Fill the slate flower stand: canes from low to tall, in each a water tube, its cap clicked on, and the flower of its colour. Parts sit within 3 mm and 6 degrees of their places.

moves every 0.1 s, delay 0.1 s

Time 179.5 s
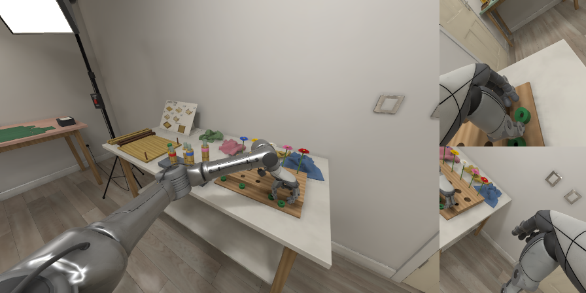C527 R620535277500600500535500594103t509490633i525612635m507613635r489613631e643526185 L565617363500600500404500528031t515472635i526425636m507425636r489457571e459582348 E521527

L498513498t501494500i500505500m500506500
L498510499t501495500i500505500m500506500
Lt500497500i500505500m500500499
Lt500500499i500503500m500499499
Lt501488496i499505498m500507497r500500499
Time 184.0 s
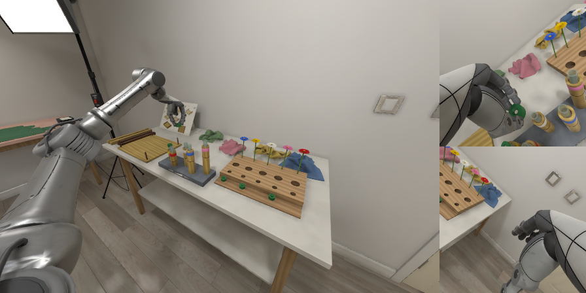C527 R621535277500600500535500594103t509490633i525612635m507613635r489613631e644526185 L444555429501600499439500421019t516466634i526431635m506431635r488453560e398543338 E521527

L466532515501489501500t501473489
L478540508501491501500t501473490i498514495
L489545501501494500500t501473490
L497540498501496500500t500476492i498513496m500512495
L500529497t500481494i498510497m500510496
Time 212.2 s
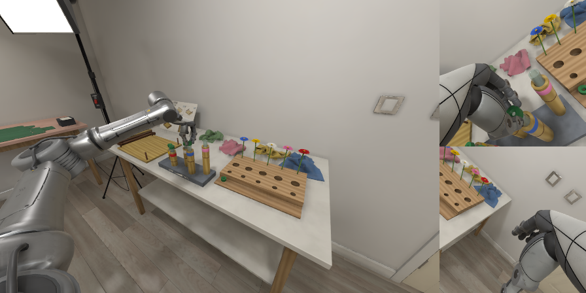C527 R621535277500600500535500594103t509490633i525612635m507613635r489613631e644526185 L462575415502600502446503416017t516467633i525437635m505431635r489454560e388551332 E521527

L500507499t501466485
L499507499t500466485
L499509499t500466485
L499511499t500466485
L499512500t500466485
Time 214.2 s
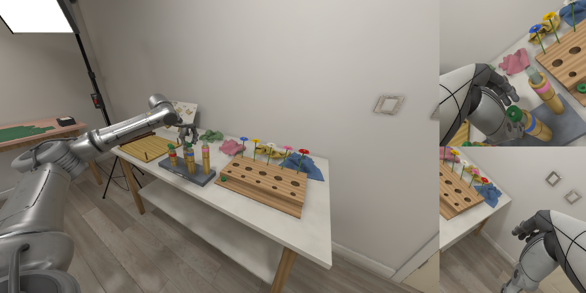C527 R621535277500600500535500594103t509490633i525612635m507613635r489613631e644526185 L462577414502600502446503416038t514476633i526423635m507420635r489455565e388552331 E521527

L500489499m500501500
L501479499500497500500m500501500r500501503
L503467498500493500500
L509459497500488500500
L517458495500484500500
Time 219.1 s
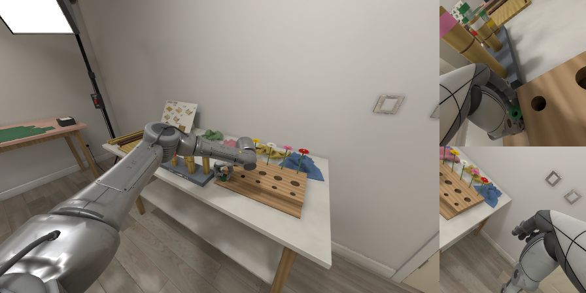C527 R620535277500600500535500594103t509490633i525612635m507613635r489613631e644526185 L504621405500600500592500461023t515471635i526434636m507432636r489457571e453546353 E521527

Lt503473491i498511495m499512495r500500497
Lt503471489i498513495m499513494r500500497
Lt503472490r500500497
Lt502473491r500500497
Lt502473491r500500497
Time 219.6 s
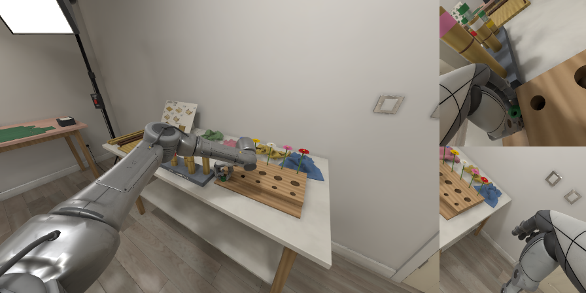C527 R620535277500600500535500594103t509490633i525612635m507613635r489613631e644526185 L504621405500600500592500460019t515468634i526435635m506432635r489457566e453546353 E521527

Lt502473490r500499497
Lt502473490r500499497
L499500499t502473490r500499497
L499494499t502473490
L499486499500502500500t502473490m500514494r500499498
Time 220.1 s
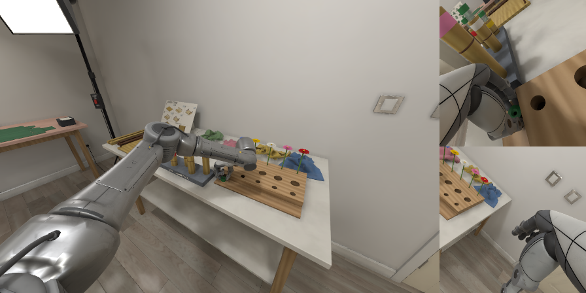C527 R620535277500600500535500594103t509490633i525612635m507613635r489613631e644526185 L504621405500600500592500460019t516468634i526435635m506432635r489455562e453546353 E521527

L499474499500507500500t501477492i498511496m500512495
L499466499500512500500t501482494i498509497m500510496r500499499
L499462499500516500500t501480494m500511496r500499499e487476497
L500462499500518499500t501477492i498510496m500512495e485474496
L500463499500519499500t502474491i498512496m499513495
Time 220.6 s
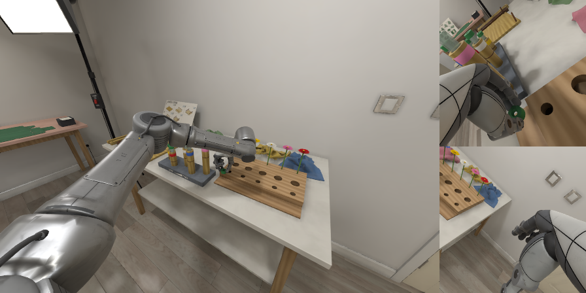C527 R620535277500600500535500594103t509490633i525612635m507613635r489613631e644526185 L504606405500600500582500443019t515469634i526435635m507432635r489454560e448537352 E521527

L501464499500519500500t502473490i498513496m499514494
L501465499500519500500t502473491
L501466499500519500500t502473491
L500466499500520500500t501473491
L500467499500520500500t501474490e484484493
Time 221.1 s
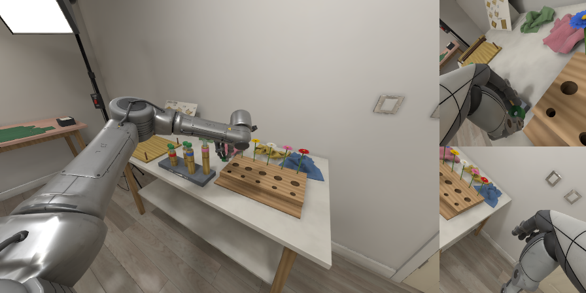C527 R620536277500600500535500594103t509490633i525612635m507613635r489613631e644526185 L505587405500600500555500416019t516468634i526435635m507432635r489454560e437525348 E521527

L500467499500519499500t501474490e484484492
L499467499500519499500t501477492i497511496m499513495e484485492
L498468499500519499500t500480493i498510496m499512495
L497468500500519499500t500481494m500511495
L495469501500519500500t501478493i498511496m500513495
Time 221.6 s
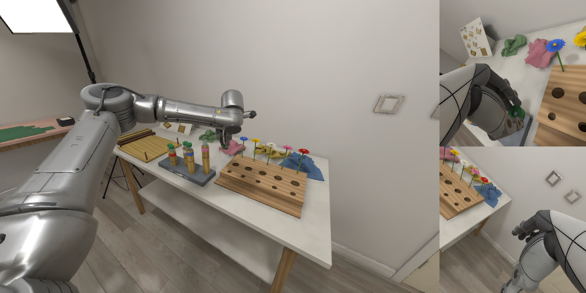C527 R620535277500600500535500594103t509490633i525612635m507613635r489613631e644526185 L506570405500600500522500403019t515469634i526435635m506432635r489454560e428517344 E521527

L493468502500519500500t501474491i497512496m500514494
L490469503500519500500t501473491m499514494
L487470504500519499500t501473491
L482474505500519499500t501473490
L478477507500518499500t501474490i498513495
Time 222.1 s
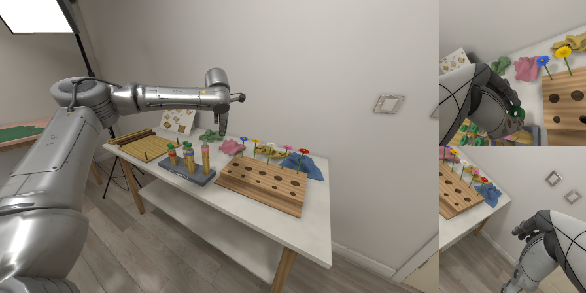C527 R621535277500600500535500594103t509490633i525612635m507613635r489613631e644526185 L502556406500600500491500400019t516468634i525434635m507432635r489454560e420515340 E521527

L473482508500518500500t501474490e478498490
L471486510500519500500t501474490
L470491510500518499500t501474491
L472498509500516499500t501474491
L476505508500513500500t501474491
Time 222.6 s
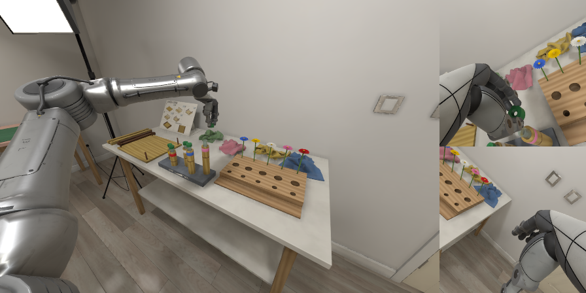C527 R621535277500600500535500594103t509490633i525612635m507613635r489613631e644526185 L487549412500600500457500410019t516468634i526435635m507432635r489454560e406516335 E521527

L481511506500512500500t501474491
L488518504500512500500t501474491
L492523502500512500500t501474491
L495522501500508500500t500474491
L498518499t500474491
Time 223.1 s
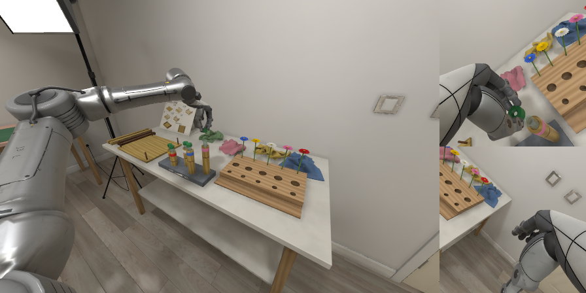C527 R621535277500600500535500594103t509490633i525612635m507613635r489613631e644526185 L481557414500600500440500420019t516468634i526435635m507432635r489454560e402520334 E521527

L499510499t500477492i498511496m500513494
Lt499482494i499508497m500510495
Lt499482494
Lt499481495m499510496
L499500499500501500500t500478493i498510497m499512495
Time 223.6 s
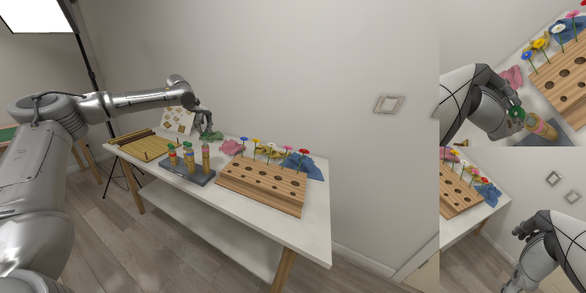C527 R621535277500600500535500594103t509490633i525612635m507613635r489613631e644526185 L481561414500600500439500420019t515469634i526435635m507432635r489454560e400522334 E521527

L500503499501501499500t500474491i497511496m499513494
L501508498502500499500t500474491m499514494e498501499
L500512498502500499500t500474491i498512496
L500513498503500499500t500474491i498512496
L500513499t500474491
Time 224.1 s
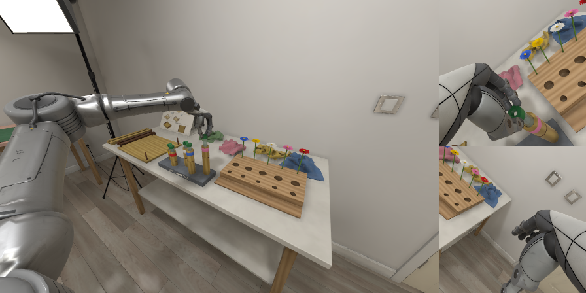C527 R621535277500600500535500594103t509490633i525612635m507613635r489613631e644526185 L481565414501600502439502421019t515468634i526435635m506432635r489454560e399523334 E521527

L500510499t500474491
L500508499t500474491
L499507499t500474491
L499507499t500474491
L499508499t500472490i498513496m500515494
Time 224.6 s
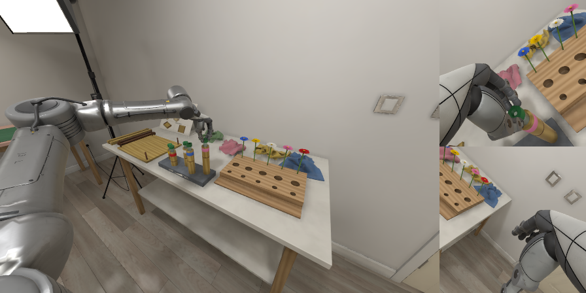C527 R621535277500600500535500594103t509490633i525612635m507613635r489613631e644526185 L482570414502600504439504421019t515468634i526435635m506432635r489454560e398525334 E521527

L499511499t501469488i498515495m500516493
L499513500t501465486i497516494m500518492
Lt501464484i496517493m499519491
Lt504463484i496517493
Lt504463484m498518492
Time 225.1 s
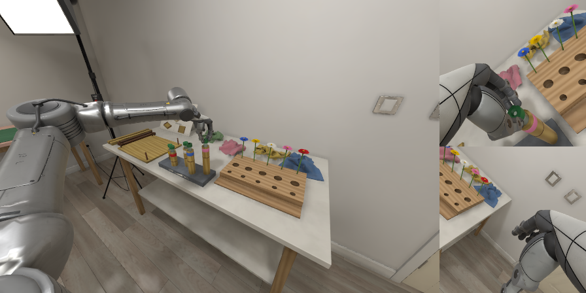C527 R621535278500600500535500594103t509490633i525612635m507613635r489613631e644526185 L482570415502600505439505421018t516468634i526435635m507432635r489454560e398526335 E521527

Lt504464484
L498511500t503472489i497513495m500514494
L499505500t501490497i499505498m501505498
L499500499t500501500i500499500m501500500
L499499499
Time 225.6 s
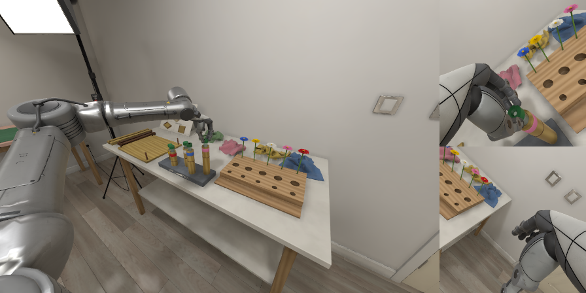C527 R621535278500600500535500594103t509490633i525612635m507613635r489613631e644526185 L482570414502600504439504421020t515469633i526435635m507432635r489454560e398526335 E521527

Lt500499500i500499500m500499500
L499499498t500499500
Lt500502500i500497500m500497500
Lt499506500i500491500m500493500r500501503
Lt499508500i499488500m499490500r500501506
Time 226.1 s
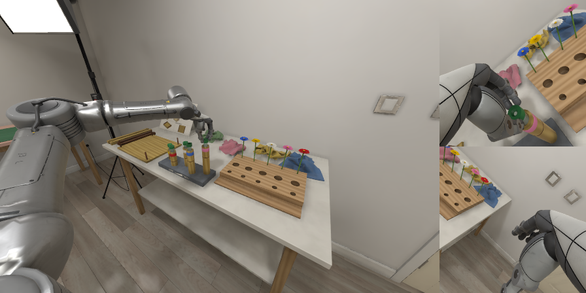C527 R621535277500600500535500594103t509490633i525612635m507613635r489613631e644526185 L482570414501600504439504421028t515473634i526430635m507427635r489454560e398525334 E521527

Lt499504500i500492500m500495500r500501506
Lt500501500i500498500r500501506
L499497499t500499500r500501505
L499494499r500501504
L499489499r500501503
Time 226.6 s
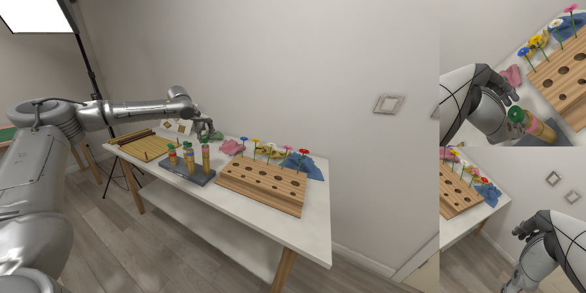C527 R621535277500600500535500594103t509490633i525612635m507613635r489613631e644526185 L482569414502600504439504421038t514477634i526423635m507422635r489456569e398525334 E521527

L500484499
L500483499
L499487499
L499492499
hold
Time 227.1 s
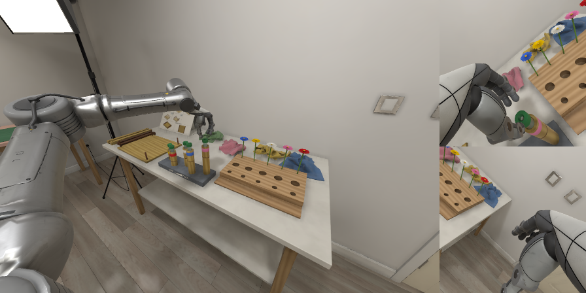C527 R621535277500600500535500594103t509490633i525612635m507613635r489613631e644526185 L482563414502600504439504421038t514476634i526423635m507422635r489457571e399523334 E521527

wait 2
Li500498501m500501500
Lt498507502i498489503m499509496
Lt497520502i496477502m498523478
Lt495528500i495472499m499529456
Lt496525497i494477496m501519457
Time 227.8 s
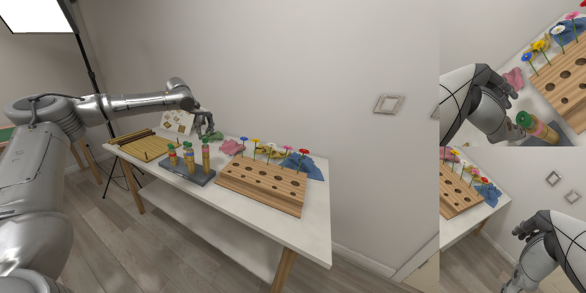C527 R621535277500600500535500594103t509490633i525612635m507613635r489613631e644526185 L482563414502600504439504421046t513485636i524410638m505435627r489457571e399523334 E521527

Lt498515497i494488497
Lm501500488
hold
Lm500500496
L502499499t501497500i500507501
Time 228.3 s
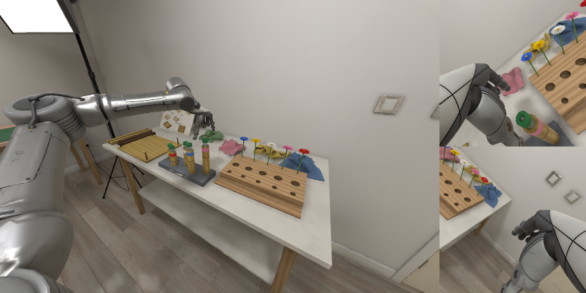C527 R621535277500600500535500594103t509490633i525612635m507613635r489613631e644526185 L482563414502600504439504421073t509510633i516388634m507453582r489457571e399523334 E521527

L508499499500498498500t501493501i500511501
L516499498500496495500t502491501i500512501e507498504
L524500497501493492500t502490500i500511500
L530501497501491489500t502490500i500510500
L532505496501489487500t502490500i500511500
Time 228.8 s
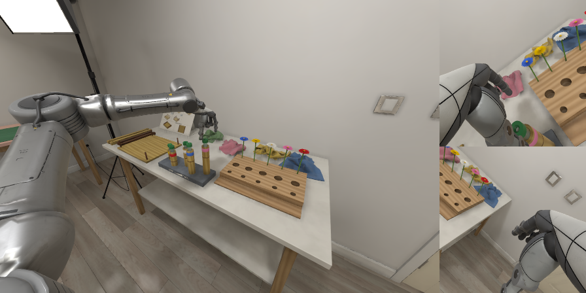C527 R621535277500600500535500594103t509490633i525612635m507613635r489613631e644526185 L489562414508600504444508418056t510500634i516402636m506453580r489457571e401523335 E521527

L532506496501488486500t502490500i500510500
L531508495502488485500t502490500i500511500
L531510495502488485500t502490500i500511500
L529511495501488485500t502490500i500505500
L529511496501488485500t501492500i500504500
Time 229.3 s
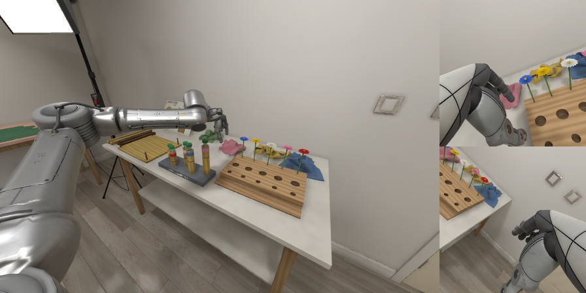C527 R621535277500600500535500594103t509490633i525612635m507613635r489613631e644526185 L508567412532594511468522408029t513483634i517421636m507453580r489457571e405531340 E521527

L529512496502488485500t499501500i500505499
L528513496502488485500t500489498i502518496m500500498r500500498e516526512
L527512496501488485500t500500501i499500500m500499501r499500500e519528512
L527512496501488485500t499500500i499496501r500500501e521532512
L527512496502487486500t500502501i499491502r500500501e523533512
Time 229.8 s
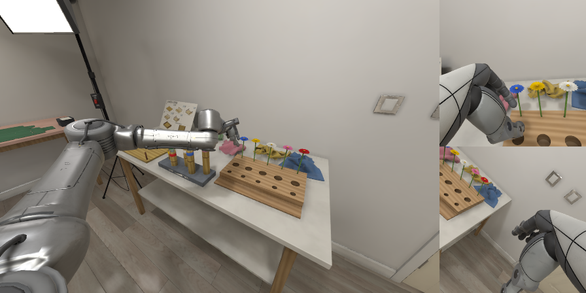C527 R621535277500600500535500594103t509490633i525612635m507613635r489613631e644526185 L524572411552583522496528404018t514475634i517429634m507453579r489457571e413545346 E521527

L527512497502487486500t500499500
L528512497501488485500
L528512497501488485500
L528512497502488486500
L528512497502487486500e537533504
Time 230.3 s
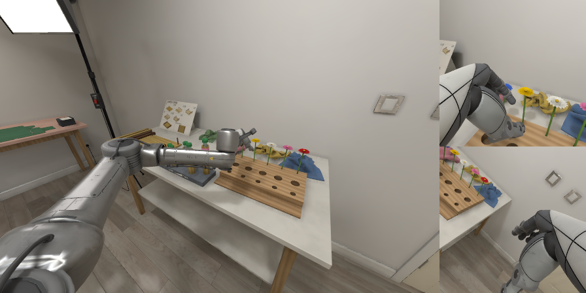C527 R621535277500600500535500594103t509490633i525612635m507613635r489613631e644526185 L539578410565567536524528407021t514475634i517424636m507452581r489457571e428562350 E521527

L529512497502487486500e540531502
L530512497502487485500e543530500
L530512497501488485500e546532497
L531511497501488486500e549540491
L532510497502488486500e554547484
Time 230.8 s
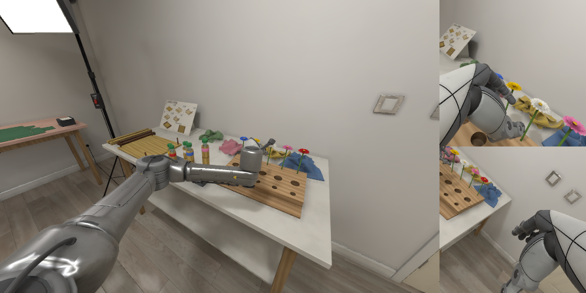C527 R620535277500600500535500594103t509490633i525612635m507613635r489613631e644526185 L554583409570550551548521415021t514475634i517423636m507452581r489457571e445575350 E521527

L533512498502487486500e558547478
L534512499502487485500e561541473
L534511500502488486500e561533470
L532510502502489487500e556518472
L526509504501491490500
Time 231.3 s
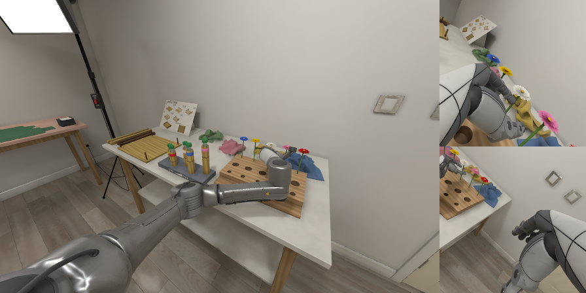C527 R620535277500600500535500594103t509490633i525612635m507613635r489613631e643525185 L573588410567530568570507429021t514475634i517423636m507452581r489457571e479597337 E521527

L517505506501494494500
L508502506501497497500
L502500503
hold
hold
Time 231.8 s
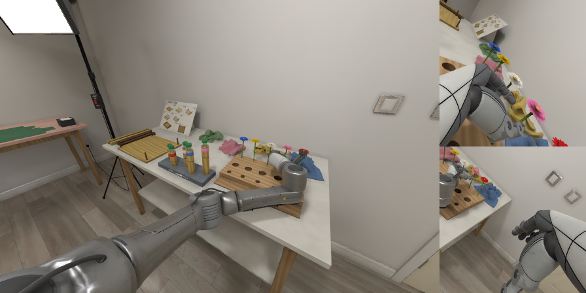C527 R620535277500600500535500594103t509490633i525612635m507613635r489613631e643526185 L580591413563524574576502434021t514475634i517423636m507452581r489457571e487596333 E521527

hold
L501499503t501496500i500504500
L503500507499500500500t501494500i500505500
L507502511i500505500
L510504513t501495500i500505500
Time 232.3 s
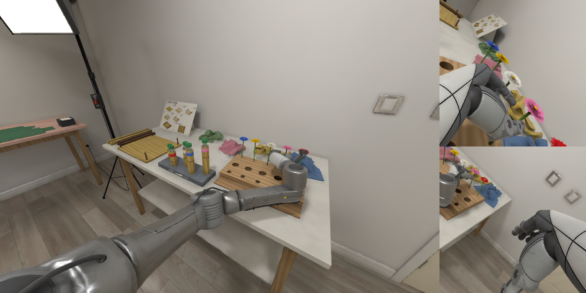C527 R620535277500600500535500594103t509490633i525612635m507613635r489613631e643526185 L581591415563525573575501434015t515471634i517427636m507452581r489457571e489595333 E521527

L509503512t501496500i500505500
L506501508t501496500i500506500
L502500504t501496500i500506500
Lt501496500i500506500
Lt501496500i501506500
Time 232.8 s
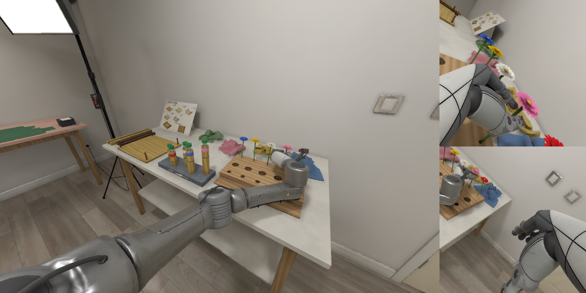C527 R620535277500600500535500594103t509490633i525612635m507613635r489613631e643526185 L585593420563525573575501434005t516465634i517435636m507452581r489457571e495592331 E521527

Lt501496500i501506500
Lt501496500i501506500
Lt500496500i500505499
Lt501496500i500504499
Lt500497499i500505499m500500499
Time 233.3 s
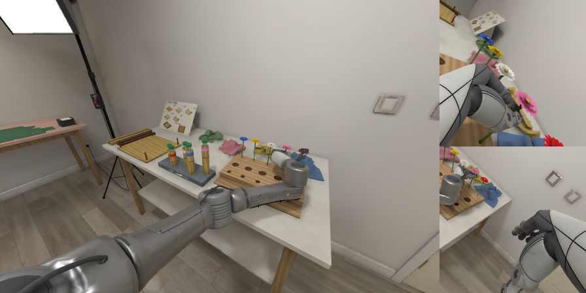C527 R620535277500600500535500594103t509490633i525612635m507613635r489613631e643526185 L585593420563525573575501434000t517460635i518443636m507452581r489457571e495592331 E521527

Lt500494498i501508498m500500496r500500497
hold
Lt501491498i501507498m500500497r500500497
Lt501491498m500500497r500500497
Lt501492498m500500497r500500497
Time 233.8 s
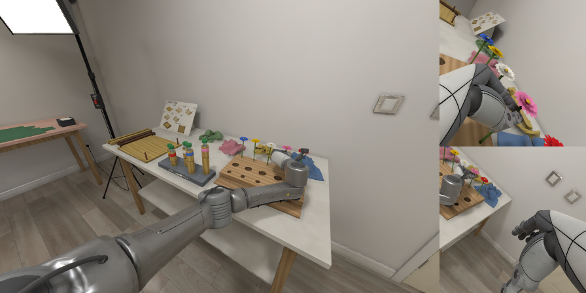C527 R620535277500600500535500594103t509490633i525612635m507613635r489613631e643526185 L585593420563525573575501434000t517460635i518445636m507452576r489457568e495592331 E521527

Lt500492498m500500497r500500497
Lt501492497m500500497r500499497
hold
L498499499
L497499498t501492498m500500499r500499499
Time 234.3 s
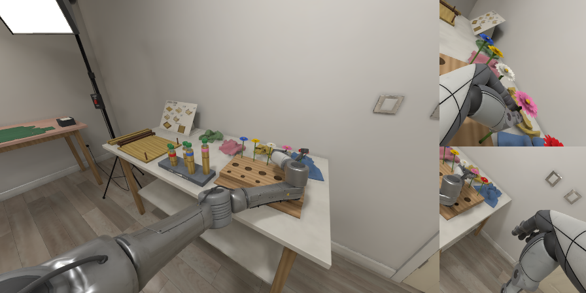C527 R620535277500600500535500594103t509490633i525612635m507613635r489613631e643526185 L585593420563525573575501434000t517460634i518445636m507452572r489456564e495592331 E521527

L496498498
L497492498
L498485499
L498474499e500487506
L495465498
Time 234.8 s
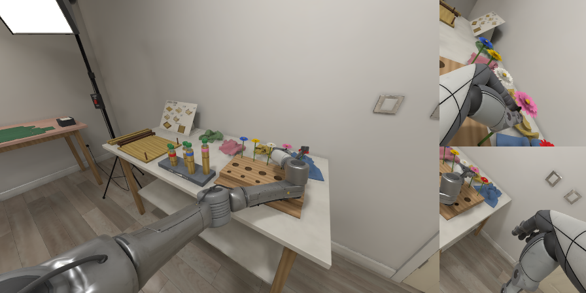C527 R620535277500600500535500594103t509490633i525612635m507613635r489613631e643526185 L585589419563525573575501434000t517460635i518445636m507452571r489455563e494592332 E521527

L487458496
L478455495
L469456495e477492515
L463458495500499499500e473492516
L459461495
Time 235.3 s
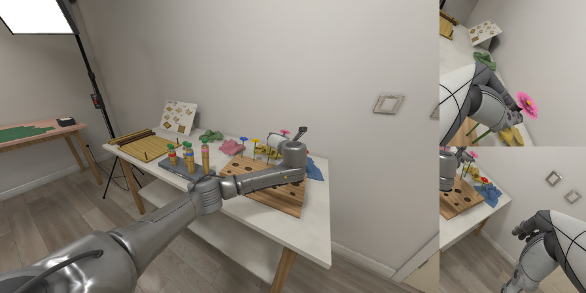C527 R620535277500600500535500594103t509490633i525612635m507613635r489613631e643526185 L573566417563525573576501435000t517460635i518445636m507452571r489455563e483585340 E521527

L458463495
L457465495501499500500
L456467495e472493511
L454468496e470491511
L453468496500499499500e470492509
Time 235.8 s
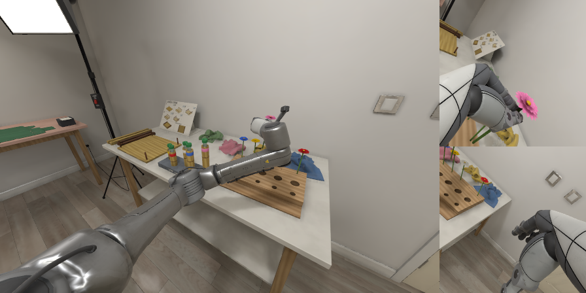C527 R620535277500600500535500594103t509490633i525612635m507613635r489613631e643526185 L553549415563525574576501435000t517460635i518445636m507452571r489455563e471584345 E521527

L453470496e471494507
L453471496500499500500e472494506
L452472497500498500500e471491506
L451472498
L451472498
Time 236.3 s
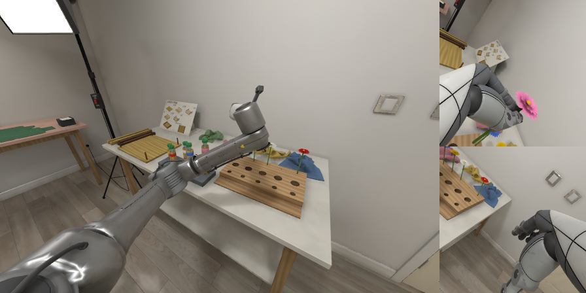C527 R620535277500600500535500594103t509490633i525612635m507613635r489613631e644526185 L530534413561524575577500437000t517460635i518445636m507452571r489455563e455580349 E521527

L450474497501499500500e469492502
L450475498e467491501
L449476499e468490500
L449478499500499499500e467492498
L449480499e466495496
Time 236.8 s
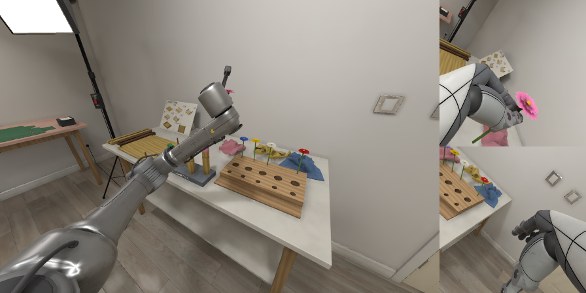C527 R620535277500600500535500594103t509490633i525612635m507613635r489613631e644526185 L504521412561524576578501437000t517460635i518445636m507452571r489455563e438576350 E521527

L450486501500499500500e466498494
L454493502e469500493
L464504503500499500500e472508491
L475515503
L487527503500499500500
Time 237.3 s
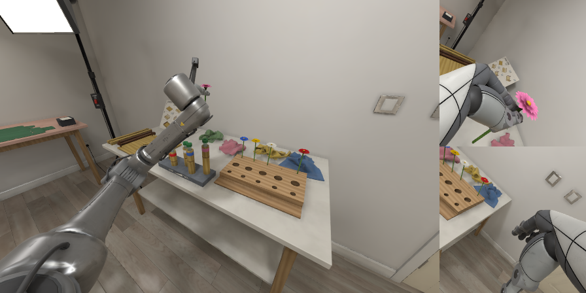C527 R621535277500600500535500594103t509490633i525612635m507613635r489613631e644526185 L482519413560523577579500438000t517460635i518445636m507452571r489455563e421575347 E521527

L494534502
L499529501
L499520500e496513494
L500509499e496506497
hold
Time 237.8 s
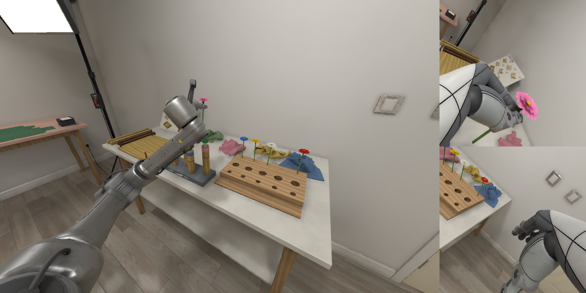C527 R621535277500600500535500594103t509490633i525612635m507613635r489613631e644526185 L480532414559523577579500439000t517460635i518445636m507452571r489455563e415586341 E521527

hold
hold
L498502500499500498500
L498504500498500497500
L498506501497500495500
L498506501496500494500
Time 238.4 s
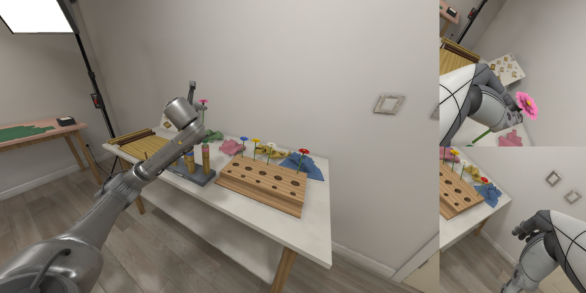C527 R621535277500600500535500594103t509490633i525612635m507613635r489613631e644526185 L480533415560523577579498439000t517460635i518445636m507452571r489455563e416587341 E521527

L498508501496500495500
L498508500497500496500
L499510500
L499513499
L499518499e495512493
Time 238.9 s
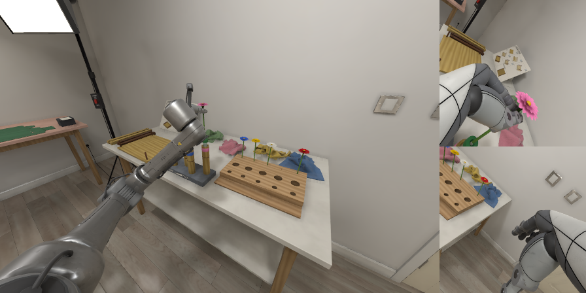C527 R621535277500600500535500594103t509490633i525612635m507613635r489613631e644526185 L480538415562523575578488439000t517460635i518445636m507452571r489455563e417591340 E521527

L499522499e494514491
L499527499e494518489
L500530499e495520487
L499530499e495520487
L499527498e495518488
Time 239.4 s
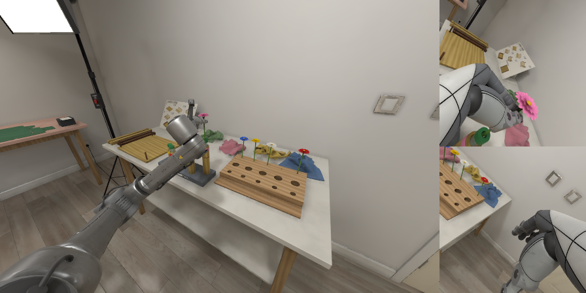C527 R621535277500600500535500594103t509490633i525612635m507613635r489613631e644526185 L480552415562523575579488439000t517460635i518445636m507452571r489455563e414601334 E521527

L499522498e497514490
L500514499e498509493
L500506499
L499502499
hold
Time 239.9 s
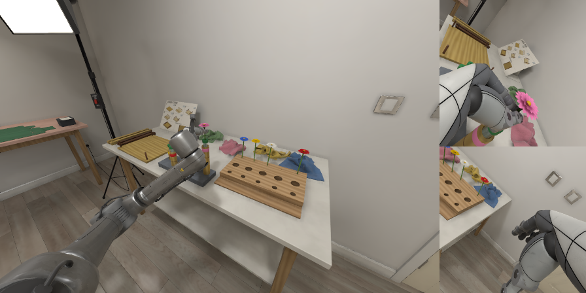C527 R621535277500600500535500594103t509490633i525612635m507613635r489613631e644526185 L480561415562522575579488439000t517460635i518445635m507452571r489455563e413605331 E521527

hold
Lt500496498i500502499
L498500499t500499500i500499500
Lt500501500
hold
Li499497501
Lt500499499i499496501
